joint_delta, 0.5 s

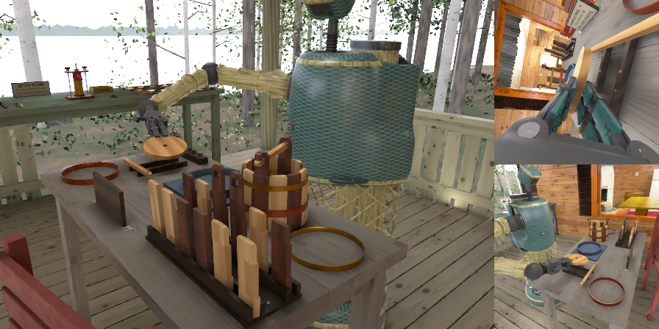R joints 98 52 71 103 -7 -48 -5, 703 -52 886, -17 95 -27, 5 -27 -96, 14. Torso joints 481. Base. Camera 734 1447 1271, -23 -92 -32, -97 24 1

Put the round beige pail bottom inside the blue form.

R534448489592485633557487 T501
